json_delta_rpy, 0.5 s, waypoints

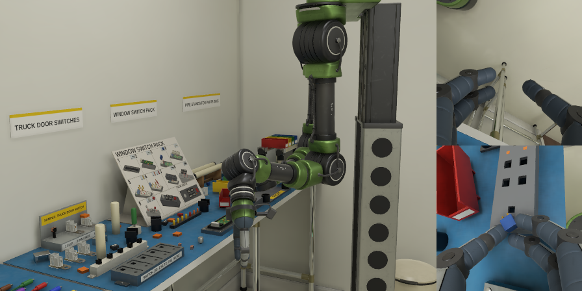R 352 -94 39, 14 -69 -71, -95 12 -30, 4, tips 0 -11 145, 12 14 147, -12 5 145. L 271 521 73, 0 0 -100, -22 98 0, 29, tips 0 24 145, 12 -23 146, -12 -23 146. Base. Camera 125 1670 545, 17 -97 -16, -98 -17 -1

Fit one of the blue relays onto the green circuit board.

{"right": {"position": {"x": -0.1, "y": 0.7, "z": 12.7}, "grip": 0.00, "thumb": {"thumb_x": 0.0, "thumb_y": 6.9, "thumb_z": -2.8}, "index": {"index_x": 0.0, "index_y": -8.6, "index_z": -2.6}, "middle": {"middle_x": 0.0, "middle_y": -1.4, "middle_z": -0.8}}, "left": {"position": {"x": 0.0, "y": -0.1, "z": 0.0}, "thumb": {"thumb_x": 0.0, "thumb_y": 0.0, "thumb_z": -0.1}, "index": {"index_x": 0.0, "index_y": -0.3, "index_z": 0.1}, "middle": {"middle_x": 0.0, "middle_y": -0.3, "middle_z": 0.1}}, "base": {"forward": 0.0, "left": -0.1, "turn_left": 0.0}}
